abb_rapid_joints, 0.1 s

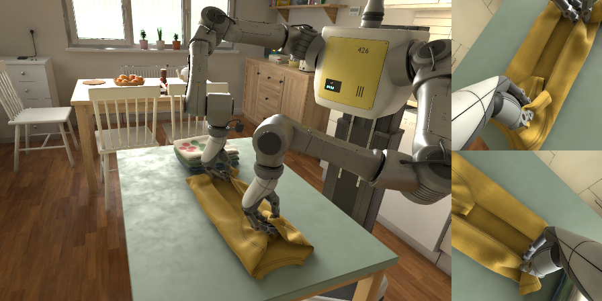R joints 94 39 -117 85 -75 49 -114, 554 -86 32, -57 10 -81, 80 -14 -58, 0, tips 17 45 135, 26 56 136, 5 55 136, -11 51 131. L joints 48 34 -45 97 58 -102 22, 603 174 40, -48 34 -81, -66 46 59, 0, tips 18 -47 132, 25 -63 136, 6 -60 134, -11 -56 131. Torso joints 695. Camera 1066 560 489, -56 -72 -41, -80 59 5
T_ROB_R: MoveAbsJ [93.9,39.1,-117.0,85.2,-75.0,49.3,-113.6], vmax, fine, tool0;
T_ROB_R: g_MoveTo 0.0;
T_ROB_R: Set_thumb [17.5,44.6,135.0];
T_ROB_R: Set_index [26.0,55.6,136.2];
T_ROB_R: Set_middle [5.4,54.6,136.3];
T_ROB_R: Set_ring [-11.2,51.5,130.9];
T_ROB_L: MoveAbsJ [48.0,33.6,-45.5,96.6,57.8,-102.1,21.6], vmax, fine, tool0;
T_ROB_L: g_MoveTo 0.0;
T_ROB_L: Set_thumb [18.2,-47.4,132.2];
T_ROB_L: Set_index [24.8,-62.5,135.6];
T_ROB_L: Set_middle [6.0,-60.1,134.4];
T_ROB_L: Set_ring [-11.1,-56.1,131.4];
Set_torso [694.9];

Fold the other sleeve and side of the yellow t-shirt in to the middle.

T_ROB_R: MoveAbsJ [94.1,39.0,-117.3,85.7,-75.8,48.8,-112.6], vmax, fine, tool0;
T_ROB_R: g_MoveTo 0.1;
T_ROB_R: Set_thumb [19.5,62.6,127.0];
T_ROB_R: Set_index [23.0,44.6,131.2];
T_ROB_R: Set_middle [6.4,49.6,132.3];
T_ROB_R: Set_ring [-11.2,54.5,131.9];
T_ROB_L: MoveAbsJ [47.8,33.7,-45.2,97.0,57.8,-101.9,21.7], vmax, fine, tool0;
T_ROB_L: Set_thumb [18.2,-58.4,128.2];
T_ROB_L: Set_index [22.8,-51.5,131.6];
T_ROB_L: Set_middle [6.0,-56.1,133.4];
T_ROB_L: Set_ring [-11.1,-58.1,131.3];
